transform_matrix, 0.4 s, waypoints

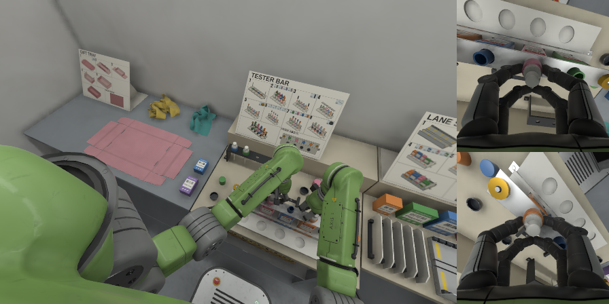R 456 -147 142, 0 0 -100, -71 70 0, 25, tips 18 -19 146, 18 21 146, -18 5 141, -18 -4 141. L 462 3 142, -1 0 -100, -17 99 0, 25, tips 18 19 146, 18 -22 147, -18 -5 141, -18 4 141. Base. Camera 102 29 849, 55 24 -80, 40 -92 0
right matrix: -0.703 -0.711 0.000 0.456 -0.711 0.703 0.004 -0.147 -0.003 0.003 -1.000 0.142; gripper: 0.025; thumb: 0.018 -0.019 0.146; index: 0.018 0.021 0.146; middle: -0.018 0.005 0.141; ring: -0.018 -0.004 0.141
left matrix: -0.985 -0.171 -0.006 0.462 -0.171 0.985 0.002 0.003 0.005 0.003 -1.000 0.142; gripper: 0.025; thumb: 0.018 0.019 0.146; index: 0.018 -0.022 0.147; middle: -0.018 -0.005 0.141; ring: -0.018 0.004 0.141
base: 0.000 0.000 0.000

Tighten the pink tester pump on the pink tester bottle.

right matrix: -0.990 0.139 -0.005 0.460 0.139 0.990 0.002 -0.163 0.006 0.001 -1.000 0.142; gripper: 0.010; thumb: 0.018 0.016 0.124; index: 0.018 -0.029 0.113; middle: -0.018 -0.027 0.117; ring: -0.018 0.029 0.116
left matrix: -0.738 0.675 -0.004 0.457 0.675 0.738 0.000 -0.013 0.003 -0.002 -1.000 0.142; gripper: 0.010; thumb: 0.019 -0.017 0.125; index: 0.018 0.028 0.113; middle: -0.018 0.027 0.118; ring: -0.018 -0.028 0.117
